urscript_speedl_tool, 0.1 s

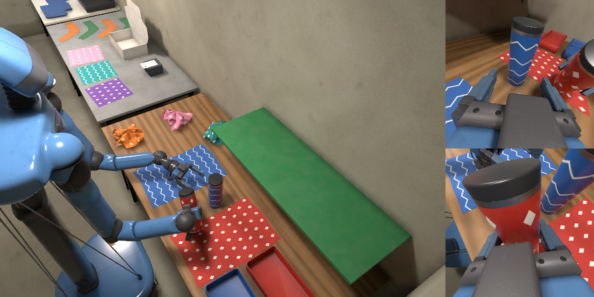R -121 1239 806, 1 71 71, 98 -16 14, 75. L -101 1227 964, 85 30 -42, -44 0 -90, 94. Base. Camera 1348, 1 72 70, 100 -2 0

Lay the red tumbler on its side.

speedl(in_tool([-0.065, 0.068, -0.011, -0.06, -0.57, -0.24]), a=5) # right
rq_move(65) # right
speedl(in_tool([0.008, 0.002, 0.042, 0.00, 0.00, 0.00]), a=5) # left
rq_move(0) # left
set_base([0.000, 0.000, 0.00])
